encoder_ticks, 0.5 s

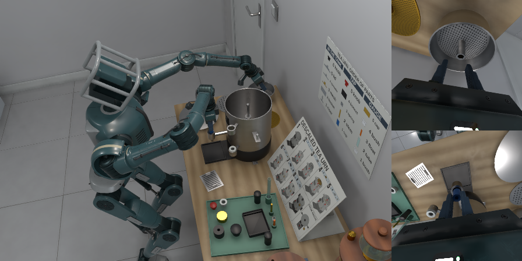R joints 112 0 -103 83 -67 81 -112, 414 80 187, 0 -1 -100, -19 98 -1, 18. L joints 93 38 -116 39 100 -52 22, 689 465 85, 43 16 -89, -34 94 0, 42. Torso joints 332. Base. Camera 518 -1146 1432, -10 69 -71, 99 2 -11
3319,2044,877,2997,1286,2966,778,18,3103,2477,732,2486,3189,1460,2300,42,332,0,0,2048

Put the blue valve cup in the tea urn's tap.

3305,2042,867,3005,1273,2951,785,10,3103,2477,732,2486,3189,1460,2300,42,332,0,0,2048
